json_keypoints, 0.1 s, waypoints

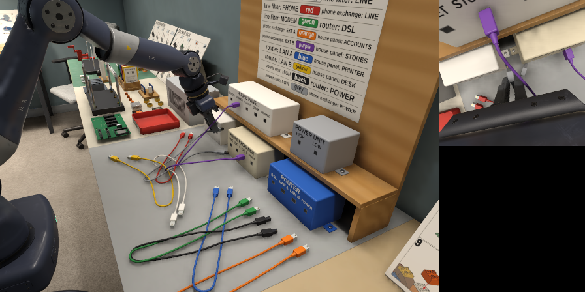R 661 144 84, 37 -1 -93, -2 -100 0, 13. Base. Camera 299 -643 486, 39 79 -48, 90 -44 1
{"arm": {"points": [616.2, 145.1, 195.6, 661.2, 160.2, 84.2, 660.7, 127.5, 84.3]}, "base": [0.0, 0.0, 0.000]}

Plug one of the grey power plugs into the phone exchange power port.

{"arm": {"points": [603.8, 145.1, 251.7, 648.4, 153.9, 140.2, 648.0, 133.9, 140.2]}, "base": [0.1, 0.4, 0.000]}
